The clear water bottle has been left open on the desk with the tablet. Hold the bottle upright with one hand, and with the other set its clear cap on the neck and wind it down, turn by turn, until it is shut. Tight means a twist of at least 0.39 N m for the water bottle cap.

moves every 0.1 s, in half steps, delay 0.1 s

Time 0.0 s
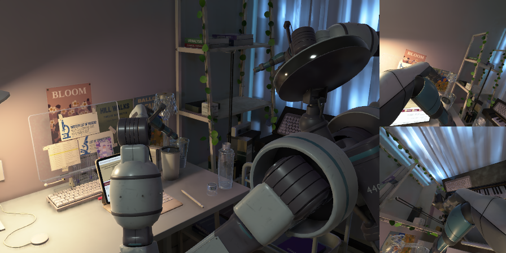C518 R577566624429554546568532567119t521486652i530630654m506630655e708541585 L473596550552548571563535431119t521513652i530370654m506370654e472686448

hold
R500496500 L500496500e497494492
R501488498e503484493 L500488500e491480477
R501476498e503468486 L501476498e487464467
R501466496e505454482 L501466496e488452463
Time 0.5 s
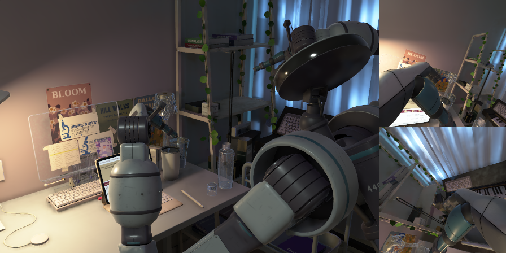C518 R577564624429554546568532567119t521486652i530630654m506630655e708539584 L472594550552548571563535431119t521513652i530370654m506370654e471684446

R503458499e505446482 L501456498e489444466
R502450501e503440482 L500448500e486436469
R500444500e503440482 L500446500e485434473
R500446500502500501500e502444484 L500448500502500501500e487440478
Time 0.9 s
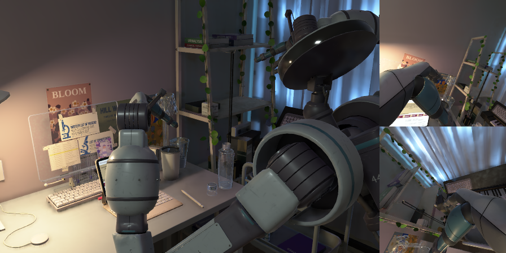C518 R578554624429554546568532567119t521486652i530630654m506630655e708529581 L473584550552548571563535431119t521513652i530370654m506370654e468672439

R501456498e502450488 L500456500e494448481
R500460500e502450490 L500458500e498452484
R500458500e500448489 L500456500e497450486
R500454500e501448487 L500454500e494446487
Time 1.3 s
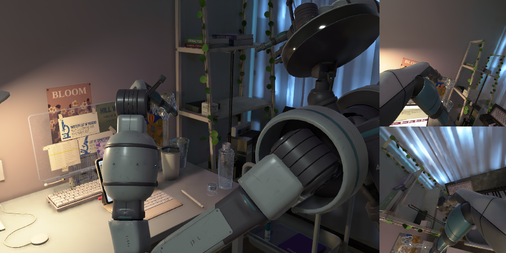C518 R578545624429553547567531567119t521486652i530630654m506630655e709518578 L473574550551547571563536431119t521513652i530370654m506370654e466661435

R500456500e502452490 L500458500e497450486
R500458500e502452490 L500460500e499452487
R500456500e502450490 L500458500e498450489
R500458500e502450490 L500458500e498450489
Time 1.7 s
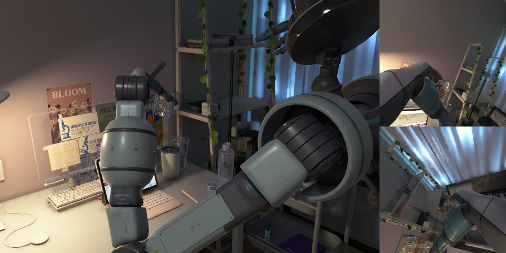C518 R578535624429553547567531567119t521486652i530630654m506630655e709507575 L473565550552547571563536431119t521513652i530370654m506370654e465650432

R501458498e502450490 L501456498e498448489
R501456498e502448488 L501456498e499448487
R501454498e502446488 L500454500e499446487
R500458500e500446489 L500456500e501448485
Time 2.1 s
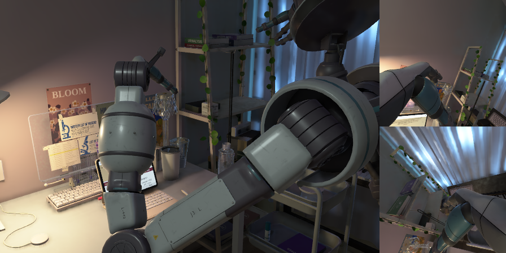C518 R578526624429553547567531567119t521486652i530630654m506630655e709497573 L473556550551547571563536431119t521513652i530370654m506370654e465639430

R500456500e501446487 L500456500e501448485
R500458500e501446487 L500458500e502448484
R500458500e501444487 L498460499e503446482
R500460500e501442487 L498460499e505446481
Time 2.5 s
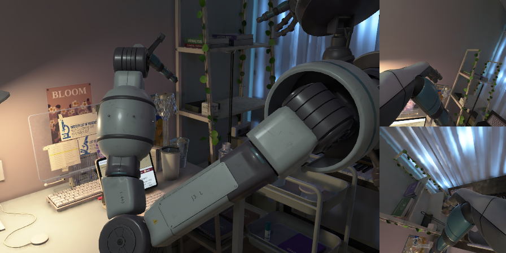C518 R578517624429553547568531567119t521486652i530630654m506630655e709485571 L473547550552547571563536431119t521513652i530370654m506370654e465628427

R499464502e499440487 L500464500e509448478
R499474502e497440490 L499474502e512452475
R497484503e496452494 Le510464474
R497496503498500499500e495474496 L497500501498500499500
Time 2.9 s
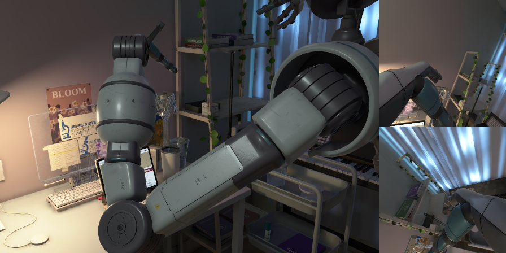C518 R578510624429553547567531567119t521486652i530630654m506630655e709473568 L473540550551547572563536431119t521513652i530370654m506370654e466618423

R497506503 L499506502
R499500502
hold
hold
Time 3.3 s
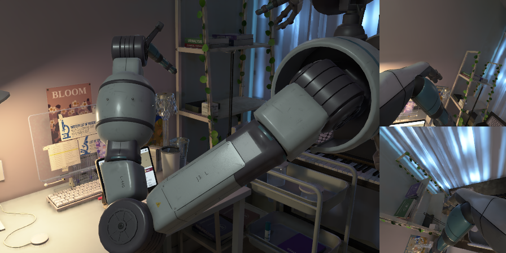C518 R577511624429554546568532566119t521486652i530630654m506630655e708470568 L472541550552548571563535431119t521513652i530370654m506370654e467616420

R498518499503492499500t500501500i500499500m500499500 L510514508497500503500t500499500i500501500m500501500
R493544502504484495500t500504501i500496501m500496500 L521534519492498505500t500496501i500504501m500504500
R491578507507476492500t500507501i500493501m500492500 L534558534486498510500t500493501i500507501m500508500
R489596511509468493500t500508501i500493501m500490500 L542572546482500513500t500491501i500509501m500510500
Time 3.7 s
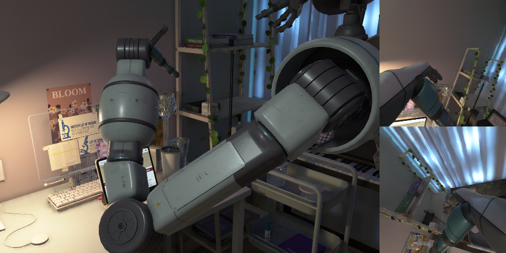C518 R576517624427555542563529572118t521489652i530627654m506628654e709473570 L475546552550552570563534430118t522511653i530373654m506372654e467616421

R488610510509464493500t500507500i500495500m500495500 L548582548480500514500t500489500i500510500m500511500
R488608508510464491500i500496500m500496500 L549580546480498514500t500489500i500510500m500511500
R488606504510464491500t500507501i500496500 L547580546482498514500t500489500i500510500m500511500
R486606503510464491500t500501500i500500499m500499500 L547582546482500514500t500489500i500510500m500511500
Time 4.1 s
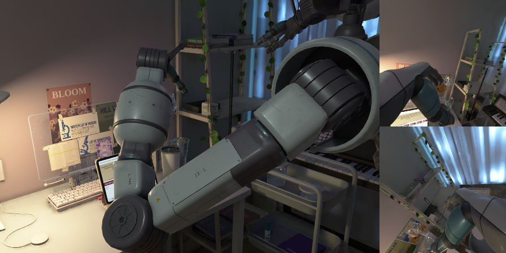C518 R573539625422557527544520587102t522497653i530619655m506620654e714489580 L484564562544565562560529426091t522498653i530386655m506386654e468617425

R484608502510464491500i500500499m500499500 L547584546480500514500t500489500i500511500m500511500
R485608505512464492500i500501500e521594529 L547582546480498514500t500497500i500501500m500501500
R485610505510464491500 L547584546480498514500t500486500i500507500m500504500
R486608503510464491500 L546584543482498514500t499500500i500502500
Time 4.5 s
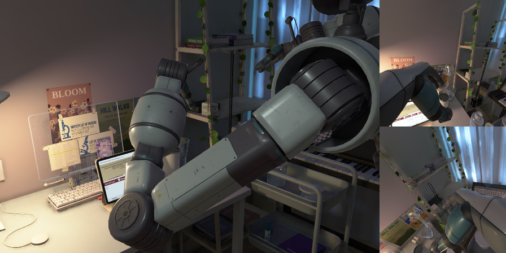C518 R570562625421561510521511597100t522498653i530619654m506619654e719509588 L494582571537577552558524422072t522488653i530395655m506395654e470620433

R485608501510464491500e509570516 L544586542482500514500t500498500i500504500m500505500
R485606501510466491500e500562517 L544586542480500514500t500494499i500505499m500504499
R485602501509472493500e499566519 L540582541480498514500t501481498i500512499m500506499
R486596503507476494500e502596518 L538576540482498513500t500501500i501500500m500500501
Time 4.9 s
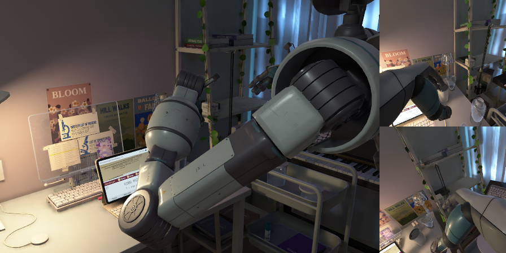C518 R566584624425566495497503600100t522498653i530619655m506619654e720523592 L503600580529587540557518420059t521480653i530402654m506400654e473624443

R489586500503482497500e512642509 L533568532485500511500i500496501m500498501
R493566502503490499500e514658497 L527554525488500508500
R493554497503494499500e505638491 L523546519491500507500i500498500
R493552497503496499500e499600491 L519542518491500507500
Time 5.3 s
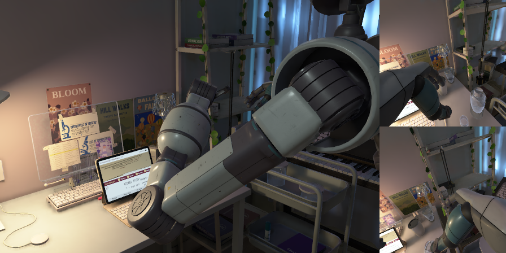C518 R564601623427568489485501599100t522498653i530619655m506619654e722549594 L509614586522592531556514418062t521483653i530400655m506400655e477626452

R489566496e494598489 L522556521488500508500
R487592495500498500500e489614483 L529578530483498511500
R485606494 L535592537482498513500
R487610495 L535596537482498514500
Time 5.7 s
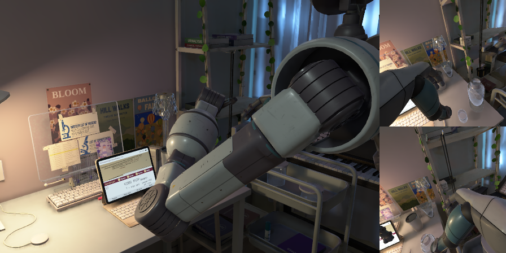C518 R562616622428568488483500599100t522498653i530619655m506619654e721571591 L513628591516596522556510418063t521484653i530400655m506399655e480628458

R485610490 L531598531482500514500
R483608489 L529598526482500514500
R483598489e476616450 L521592519482500513500e526510533
R486584491e478614440 L516582515485498511500e520506525
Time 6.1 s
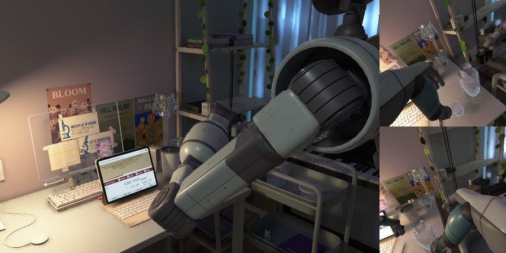C518 R558639620428568488483500598100t522498653i530619655m506619654e717594585 L519648597506599509555504417063t521484653i530400655m506399655e488632467

R490566492e479594443 L509562510488498508500
R493548495501502498500e482572452 L507546505492500505500
R495530496e487548467 L502528501
L500514500499500502500
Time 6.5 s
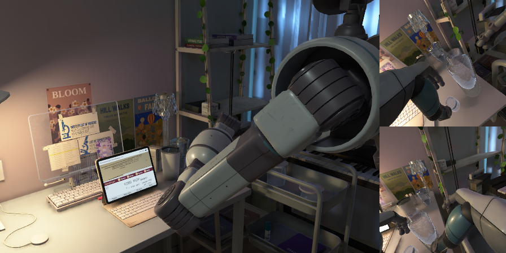C518 R556651619428568488483500599100t522498653i530619655m506619654e713614574 L521661598501600500556500417063t521484653i530400655m506399655e491633471

hold
hold
Lt500499500m500501500
L499512497t500496500i500504500m500504500
